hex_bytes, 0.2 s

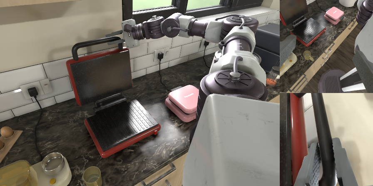R -137 313 758, -94 31 12, -24 -89 39, 22. L -139 93 49, 35 54 77, 88 9 -47, 104. Camera 1574, 2 63 78, 100 -3 0

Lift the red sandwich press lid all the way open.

8037FE7A18008008008F37FC8027F9800800800000
